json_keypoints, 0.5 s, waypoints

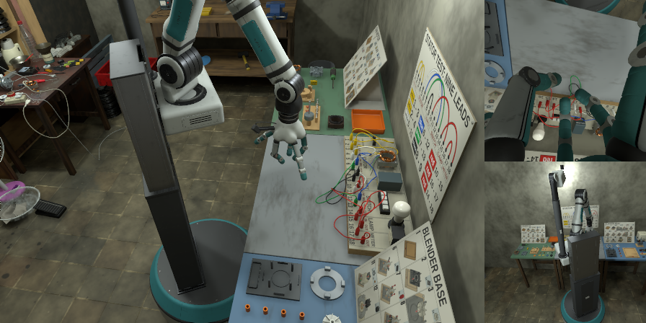R 324 -276 259, 0 0 -100, 94 34 0, 29, tips 0 -22 146, 113 -37 129, 14 19 147, -14 18 147, -113 -36 129. Base. Camera -13 -1097 1017, 17 74 -66, 96 -28 -7
{"arm": {"points": [325.0, -275.5, 379.2, 301.2, -283.9, 259.3, 347.7, -267.2, 259.1], "thumb": [0.0, -22.4, 146.4], "index": [112.9, -36.6, 128.8], "middle": [13.5, 18.8, 146.7], "ring": [-13.6, 18.1, 146.7], "little": [-113.0, -36.3, 128.8]}, "base": [0.0, 0.0, 0.000]}

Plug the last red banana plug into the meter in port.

{"done": true}
